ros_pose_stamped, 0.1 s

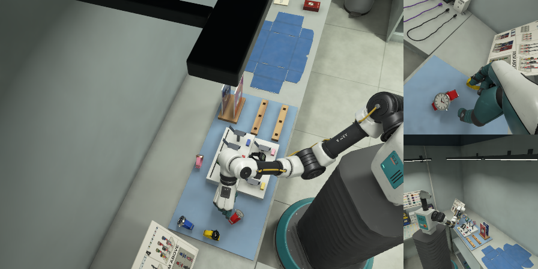R 548 -104 139, -7 8 -99, 54 84 3, 33, tips 15 14 124, 15 80 125, 6 43 74, -10 40 66, -21 40 59. Base. Camera 667 263 1397, -6 -49 -87, -97 24 -7
pose: {position: {x: 0.5481, y: -0.1035, z: 0.1394}, orientation: {x: -0.278, y: -0.959, z: -0.027, w: 0.045}}
gripper: {position: 0.0330}
thumb: {thumb_x: 0.0148, thumb_y: 0.0138, thumb_z: 0.1242}
index: {index_x: 0.0147, index_y: 0.0801, index_z: 0.1251}
middle: {middle_x: 0.0063, middle_y: 0.0435, middle_z: 0.0740}
ring: {ring_x: -0.0097, ring_y: 0.0400, ring_z: 0.0656}
little: {little_x: -0.0215, little_y: 0.0395, little_z: 0.0590}
base: {forward: 0.0000, left: 0.0000, turn_left: 0.000}

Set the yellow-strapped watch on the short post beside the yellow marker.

pose: {position: {x: 0.5889, y: -0.0724, z: 0.1271}, orientation: {x: -0.270, y: -0.962, z: -0.017, w: 0.020}}
gripper: {position: 0.0327}
thumb: {thumb_x: 0.0144, thumb_y: 0.0138, thumb_z: 0.1241}
index: {index_x: 0.0147, index_y: 0.0803, index_z: 0.1251}
middle: {middle_x: 0.0063, middle_y: 0.0438, middle_z: 0.0738}
ring: {ring_x: -0.0097, ring_y: 0.0401, ring_z: 0.0651}
little: {little_x: -0.0210, little_y: 0.0393, little_z: 0.0581}
